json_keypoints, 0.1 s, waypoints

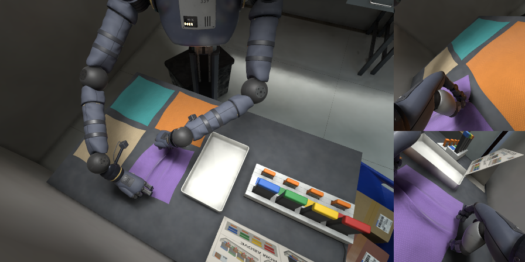R 629 -217 34, 0 2 -100, 41 91 2, 51, tips 15 13 124, 24 80 126, 6 80 125, -10 40 66, -21 39 59. L 436 -129 41, 1 -1 -100, 43 90 0, 0, tips 13 -33 124, 22 -43 123, 7 -45 124, -10 -43 56, -22 -42 50. Base. Camera 820 72 891, -47 -9 -88, -7 100 -6
{"right": {"points": [629.0, -218.5, 153.6, 614.6, -249.1, 33.1, 644.2, -184.1, 34.2], "thumb": [14.9, 13.4, 124.3], "index": [23.8, 80.0, 125.6], "middle": [6.4, 79.8, 125.5], "ring": [-9.6, 39.8, 65.7], "little": [-21.2, 39.2, 59.3]}, "left": {"points": [435.7, -128.6, 161.2, 440.7, -120.3, 41.1, 432.0, -138.3, 41.2], "thumb": [12.7, -33.2, 124.1], "index": [22.5, -43.4, 123.1], "middle": [7.2, -45.3, 124.1], "ring": [-10.4, -43.0, 55.7], "little": [-21.8, -41.8, 50.4]}, "base": [0.0, 0.0, 0.000]}

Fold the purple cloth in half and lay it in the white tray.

{"right": {"points": [628.6, -217.8, 150.6, 614.1, -248.8, 30.1, 644.0, -183.4, 31.2], "thumb": [14.9, 13.2, 124.6], "index": [23.7, 80.2, 125.7], "middle": [7.1, 80.0, 126.0], "little": [-21.2, 39.0, 59.2]}, "left": {"points": [436.6, -128.9, 160.7, 440.8, -119.9, 40.6, 431.9, -138.3, 40.7], "thumb": [17.2, -55.8, 115.9], "index": [19.9, -37.3, 120.0], "middle": [4.8, -38.2, 120.0], "ring": [-10.5, -42.7, 55.8], "little": [-21.4, -41.8, 50.3]}, "base": [0.0, 0.0, 0.001]}
